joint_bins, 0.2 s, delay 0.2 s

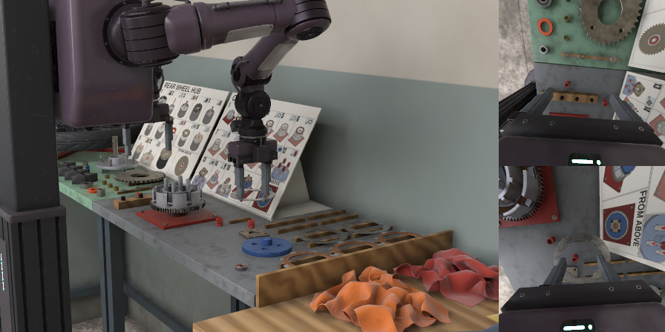R joints 100 18 -120 105 -62 2 86, 409 -48 83, 0 0 -100, 100 -1 0, 59. L joints 116 86 -127 131 -81 -6 44, 321 336 134, 0 0 -100, 100 1 0, 110. Torso joints 760. Base. Camera -521 -1466 508, 53 82 -21, 84 -54 0

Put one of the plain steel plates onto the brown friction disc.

132 106 140 132 121 133 155 151 128 128 128 128 128 128 128 255 127 128 128 128
